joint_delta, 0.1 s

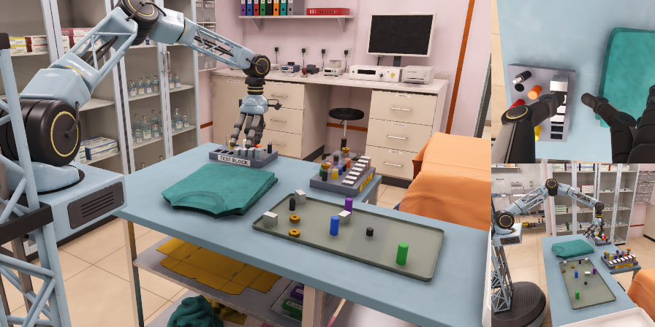R joints -21 60 -49 72 43 68 146, 870 -64 114, -4 -1 -100, -100 -8 4, 28, tips 0 -27 175, 30 124 158, 0 24 177, -30 123 158. Torso joints 504. Base. Camera -392 -757 537, 81 47 -34, 50 -86 0

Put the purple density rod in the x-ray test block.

R528479498552498477396501t500499501i500501499m500501501r500502499 B500500500
